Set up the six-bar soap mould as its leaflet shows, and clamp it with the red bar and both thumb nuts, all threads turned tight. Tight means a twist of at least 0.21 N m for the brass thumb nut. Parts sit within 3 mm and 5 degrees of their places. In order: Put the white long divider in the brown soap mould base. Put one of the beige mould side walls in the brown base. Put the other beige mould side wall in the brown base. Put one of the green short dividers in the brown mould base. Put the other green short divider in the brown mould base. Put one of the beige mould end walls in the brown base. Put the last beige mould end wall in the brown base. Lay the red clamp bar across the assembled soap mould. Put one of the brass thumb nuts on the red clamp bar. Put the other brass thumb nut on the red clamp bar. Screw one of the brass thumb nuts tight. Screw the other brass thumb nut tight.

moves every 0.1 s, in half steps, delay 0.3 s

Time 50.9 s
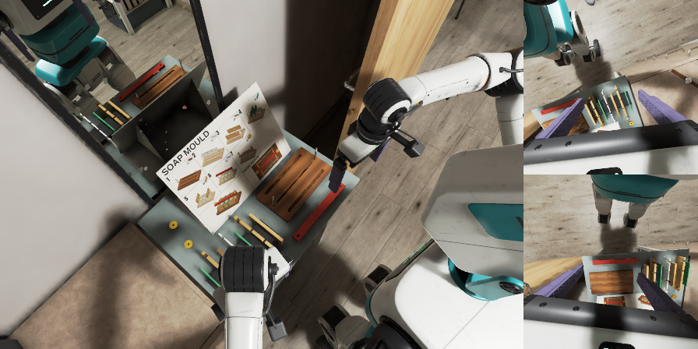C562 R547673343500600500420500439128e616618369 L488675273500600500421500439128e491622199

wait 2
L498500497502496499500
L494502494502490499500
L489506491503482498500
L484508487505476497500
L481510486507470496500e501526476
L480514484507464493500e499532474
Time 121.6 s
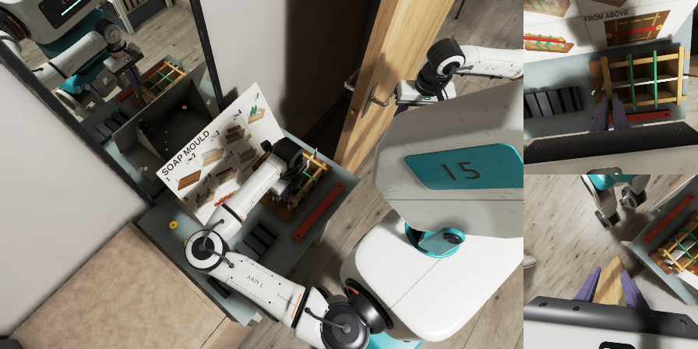C562 R593693389500600500401500510048e665646392 L506731352500600500565500576009e461667293

L500510500
L500510500
L500510500
L500510500
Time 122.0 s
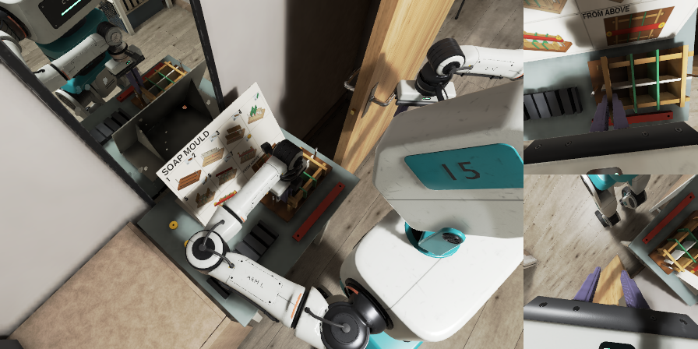C562 R593693389500600500401500510048e665646392 L506733352500600500565500576009e461669293

L500512500
L500512500
L500512500
L500510500
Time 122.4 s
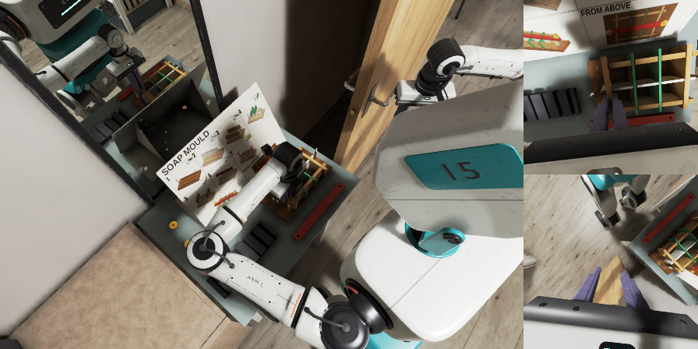C562 R593693389500600500401500510048e665646392 L506735352500600500565500576009e461670293

L500510500
L500510500
L500508500
hold
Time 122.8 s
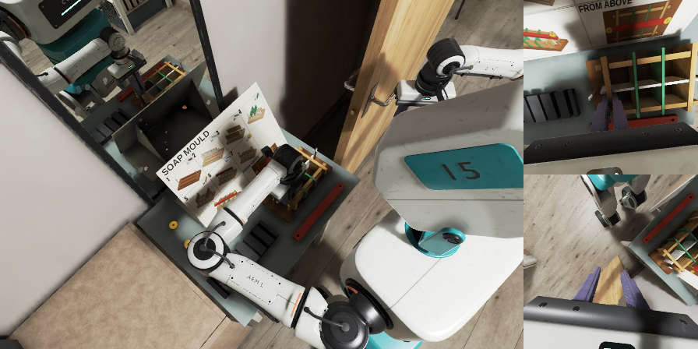C562 R593693389500600500401500510048e665646392 L506738352500600500565500576009e461671292

hold
L500502500501500502517
L500500500
hold
hold
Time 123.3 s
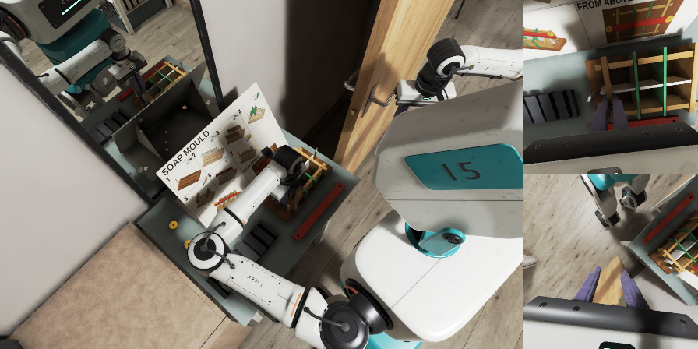C562 R593693389500600500401500510048e665646392 L506739352500600500565500576009e461671292

hold
hold
hold
hold
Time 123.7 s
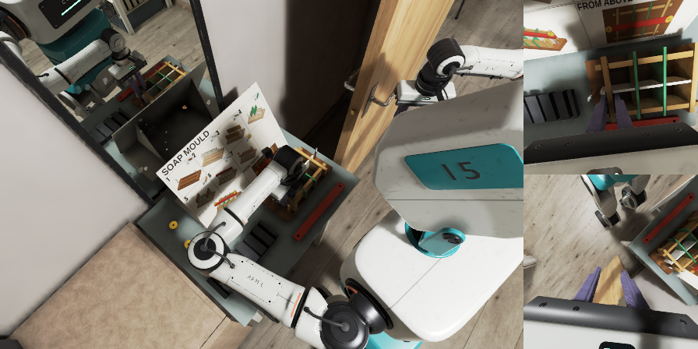C562 R593693389500600500401500510048e665646392 L506739352500600500565500576026e461671292

L500478500
L501450502500502500500
L510424501499514498500
L522412500499530498522e509448513
L540426499500556500500e516456523
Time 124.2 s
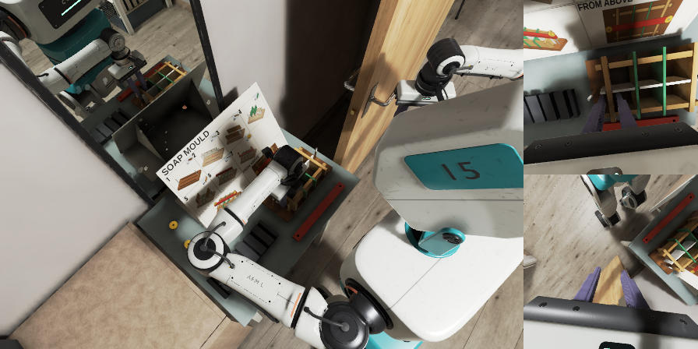C562 R593693389500600500401500510048e665646392 L506735352500600500565500576026e461669293

L558448497500582500500
L567472496500592500500
L567490496498594501500
L567500499500594500500
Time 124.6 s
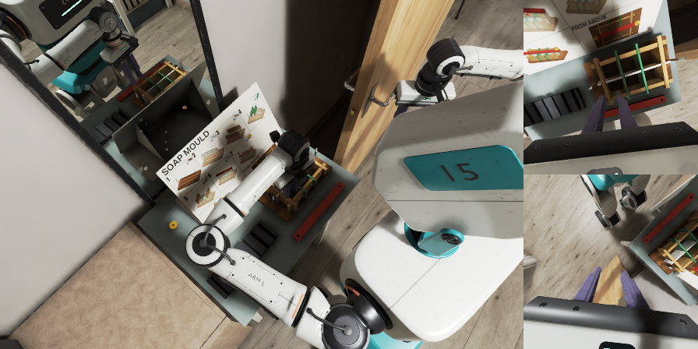C562 R593692389500600500401500510048e665646392 L513719352500600500586500551039e464660297

L567508499499594498500
L565528497499592498500
L561548498500586500500
L540570499502558499500
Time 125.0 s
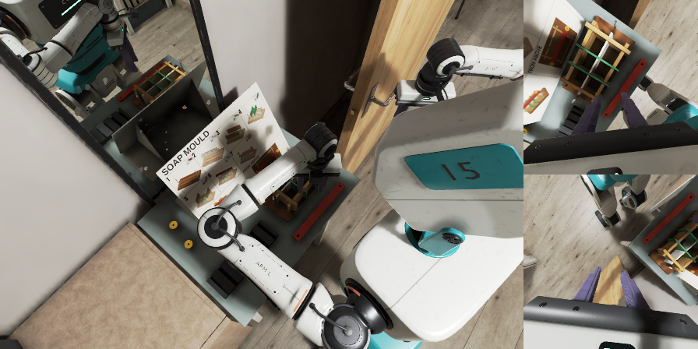C562 R593693389500600500401500510048e665646392 L528717352500600500598500482048e471661306

L519582499502526499500
L504568499
L500546500
L500524500
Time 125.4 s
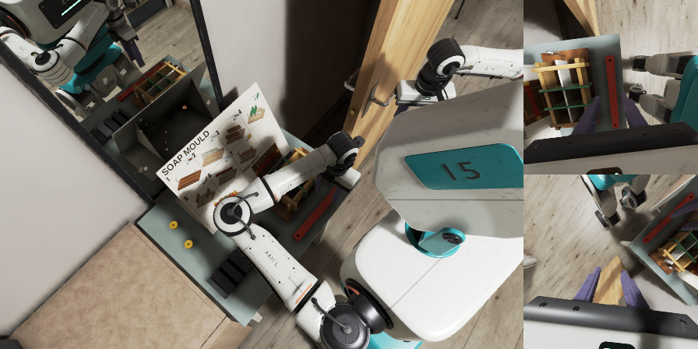C562 R593693389500600500401500510048e665646392 L539729351500600500576500434048e475669312

L500510500
L500502500500500500500
hold
hold
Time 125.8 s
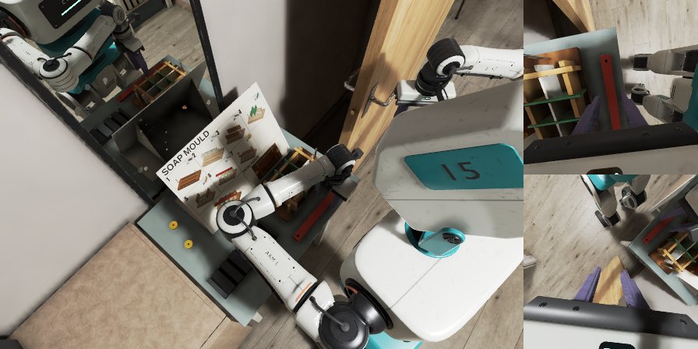C562 R593693389500600500401500510048e665646392 L539738351500600500575500433048e475672311

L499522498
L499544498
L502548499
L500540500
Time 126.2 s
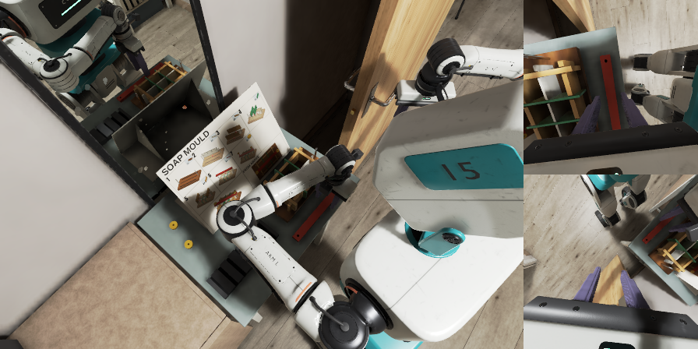C562 R593693389500600500401500510048e665646392 L539740351500600500575500433048e475673311

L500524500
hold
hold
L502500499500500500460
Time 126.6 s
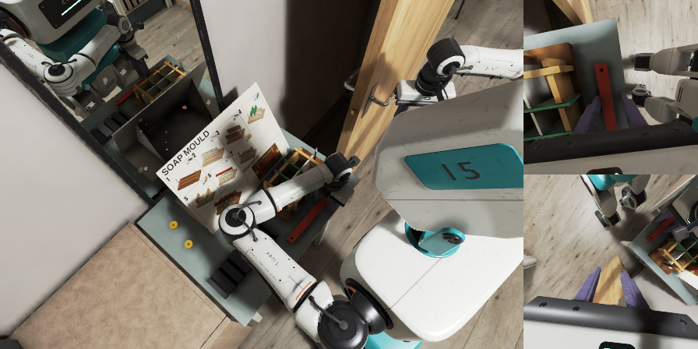C562 R593693389500600500401500510048e665646392 L539748351500600500575500433048e476678311

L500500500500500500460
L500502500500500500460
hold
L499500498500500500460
